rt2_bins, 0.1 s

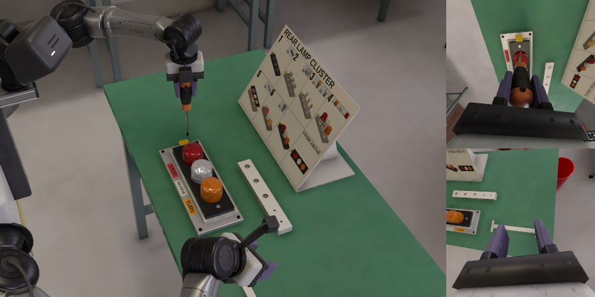R 500 -328 1061, 70 17 -69, 23 -97 0, 48. L 559 219 1076, 0 0 -100, 96 -29 0, 31. Base. Camera 171 -855 1979, 30 65 -70, 91 -41 1

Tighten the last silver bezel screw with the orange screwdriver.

0 128 128 128 128 128 128 124 128 128 122 128 128 139 255 128 128 128
